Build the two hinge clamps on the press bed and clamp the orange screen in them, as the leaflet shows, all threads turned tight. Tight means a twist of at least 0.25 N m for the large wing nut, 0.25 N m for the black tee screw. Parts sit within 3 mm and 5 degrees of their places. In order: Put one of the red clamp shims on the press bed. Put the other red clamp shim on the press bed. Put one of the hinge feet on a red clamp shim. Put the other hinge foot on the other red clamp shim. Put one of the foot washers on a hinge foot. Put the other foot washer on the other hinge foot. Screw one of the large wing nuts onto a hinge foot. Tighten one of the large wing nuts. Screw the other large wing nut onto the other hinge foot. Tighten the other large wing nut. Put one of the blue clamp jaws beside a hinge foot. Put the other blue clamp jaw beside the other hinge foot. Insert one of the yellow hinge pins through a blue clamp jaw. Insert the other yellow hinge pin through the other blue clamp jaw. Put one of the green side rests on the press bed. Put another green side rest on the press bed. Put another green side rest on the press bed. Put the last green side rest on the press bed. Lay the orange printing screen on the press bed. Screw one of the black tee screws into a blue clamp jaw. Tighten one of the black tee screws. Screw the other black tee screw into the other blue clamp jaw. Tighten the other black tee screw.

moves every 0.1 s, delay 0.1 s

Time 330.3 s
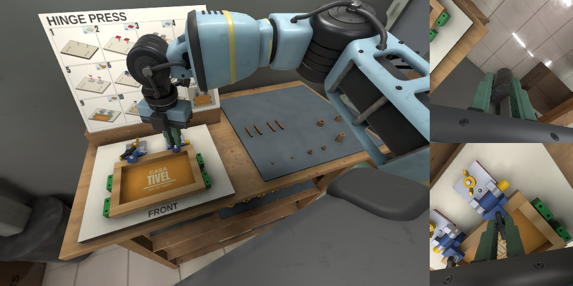C548 R472585324501600500595499469012e548522324 L400546256500600500437500422025e368522194 E474548

R500500501500532500508
R500500500500512500500
hold
R500499499500498500500
R500491500500491500500
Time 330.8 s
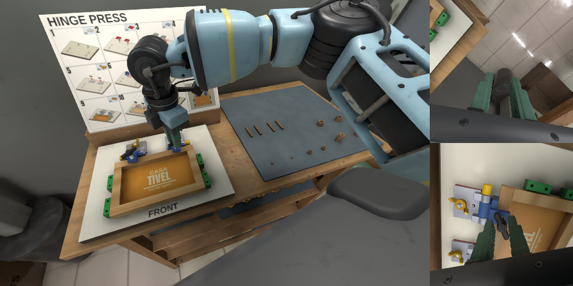C548 R472585325501600500569499427020e548520323 L400546257500600500437500422025e368522194 E474548

R500484500500482500500
R500487500500469500500
R500495500500457500500
R500500500500451500500e501503501
R500501500500450500500
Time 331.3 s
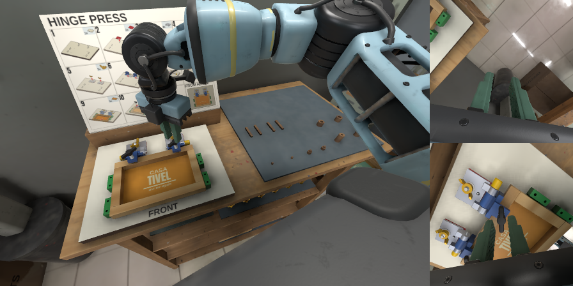C548 R472581325501600500593499464020e548520324 L400546257500600500437500422025e368522194 E474548

R500500500500451500500
R500500500500450500500
R500500500500450500500
R500500500500450500500
R500500500500450500500
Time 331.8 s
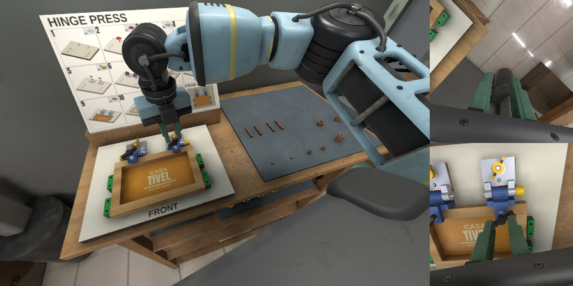C548 R472581324501600500585500553020e548524324 L400546257500600500437500422025e368522194 E474548

R500500500500451500500e502504501
R500501500500451500500
R500500500500450500500
R500500500500450500500
R500500500500450500500
